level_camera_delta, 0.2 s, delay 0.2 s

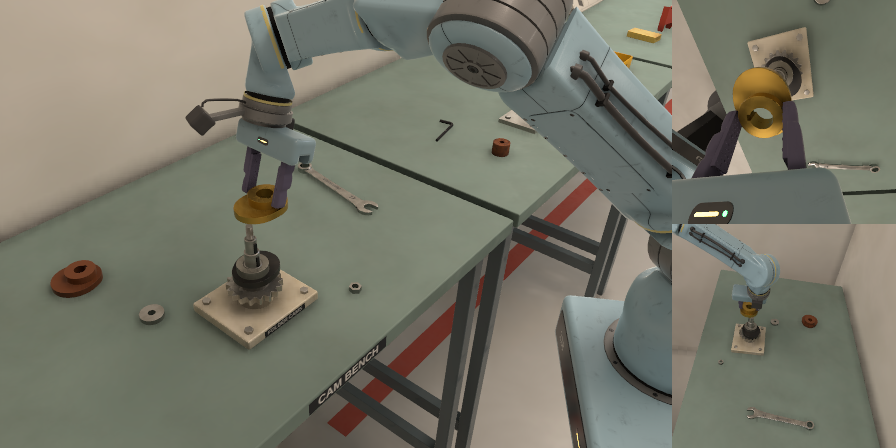R -112 445 721, -21 94 -25, -76 0 65, 45. Camera 639, 0 58 82, 100 0 0

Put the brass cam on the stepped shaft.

R466516482500473501491
